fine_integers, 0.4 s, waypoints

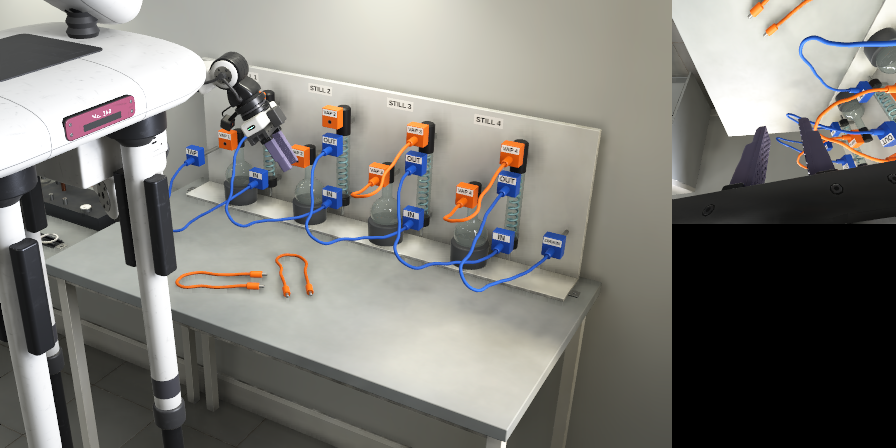R 578 -120 314, 15 -53 -84, 96 28 0, 32. Base. Camera -814 -1066 999, 77 46 -44, 51 -86 1
57814,-12034,31397,15844,21088,-4702,3194,0,0,0

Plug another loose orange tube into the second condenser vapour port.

55955,-11413,20478,21125,17622,-5762,3194,3,-1,1
